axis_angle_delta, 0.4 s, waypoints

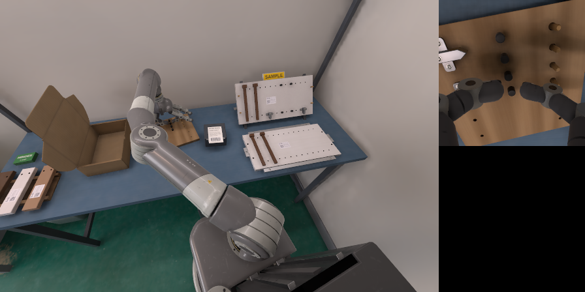R 768 122 54, -2 -12 -99, -19 -97 12, 18, tips 0 -22 157, 30 125 157, 0 20 160, -30 125 157. Base. Head -23 53. Camera 9 128 746, 56 -24 -79, -39 -92 0

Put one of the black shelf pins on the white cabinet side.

position: 0.1 0.1 -3.0; rotation: 0.45 -0.72 0.53 0.1; gripper: 1.9; thumb: 0.0 0.0 0.1; index: 0.0 0.0 0.0; middle: 0.0 0.0 0.0; ring: 0.0 0.0 0.0
base: 0.0 0.0 0.0
head: 0.1 0.0
